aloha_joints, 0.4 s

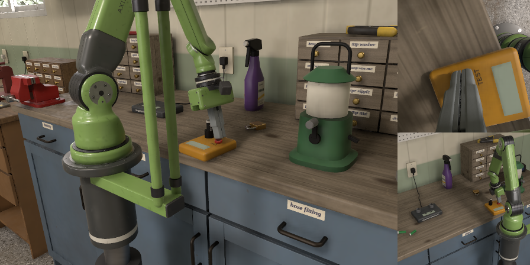R joints 15 21 135 -43 31 -70, 257 -131 35, -4 -26 -97, -98 18 0, 0. Camera -399 -620 339, 72 61 -32, 64 -77 -4
[0.256, 0.365, 2.362, -0.753, 0.543, -1.229, 0.00]

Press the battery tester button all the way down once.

[0.256, 0.390, 2.368, -0.783, 0.515, -1.180, 0.00]
